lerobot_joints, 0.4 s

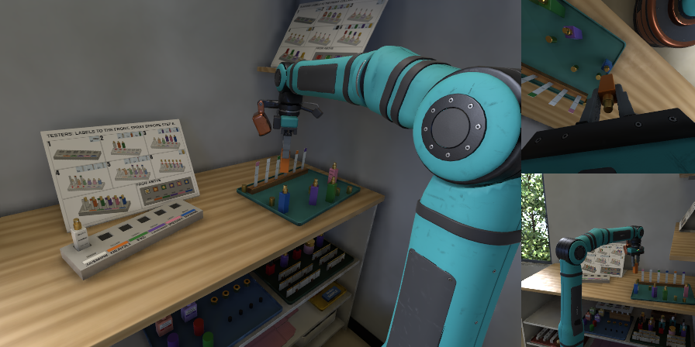R joints 3 -1 95 0 86 -71, 643 -33 222, 0 0 -100, -92 38 0, 26. Camera -93 339 488, 86 -34 -38, -35 -94 5
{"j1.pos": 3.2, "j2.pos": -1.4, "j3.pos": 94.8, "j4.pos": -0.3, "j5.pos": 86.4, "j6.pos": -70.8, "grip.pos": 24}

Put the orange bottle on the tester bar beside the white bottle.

{"j1.pos": -10.2, "j2.pos": -1.3, "j3.pos": 96.8, "j4.pos": 0.0, "j5.pos": 84.1, "j6.pos": -25.2, "grip.pos": 0}
